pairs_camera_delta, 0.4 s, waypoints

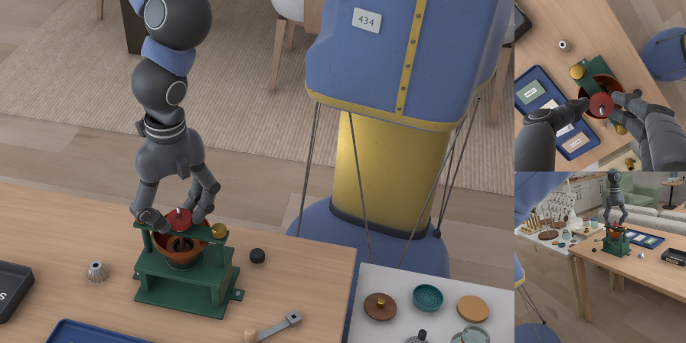R -132 73 1021, 1 74 67, 81 -40 43, 33, tips 0 -28 176, 15 27 178, -15 28 178. Camera 925, 0 -74 -67

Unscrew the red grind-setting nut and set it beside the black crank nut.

position x=+2 y=+0 z=-1 rotation rx=-0.5 ry=-33.9 rz=-30.7 grip=-15 thumb thumb_x=+0 thumb_y=+14 thumb_z=-4 index index_x=+0 index_y=-10 index_z=-3 middle middle_x=+0 middle_y=-10 middle_z=-3
